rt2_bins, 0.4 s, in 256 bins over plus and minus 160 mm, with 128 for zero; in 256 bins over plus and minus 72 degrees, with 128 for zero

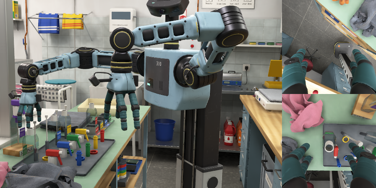R 570 -308 213, 0 0 -100, -56 -83 0, 96, tips 19 -55 131, 19 57 131, -19 57 131, -19 -56 131. L 429 368 362, 0 0 -100, 0 -100 0, 112, tips 19 66 131, 19 -66 131, -19 -66 131, -19 66 131. Base. Camera 816 1276 599, -44 -88 -16, -90 44 2

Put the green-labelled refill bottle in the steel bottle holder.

0 128 128 85 128 128 130 117 128 141 128 128 117 128 128 117 128 128 139 128 128 128 128 128 128 128 0 128 128 128 128 128 128 128 128 128 128 128 128 128 128 128
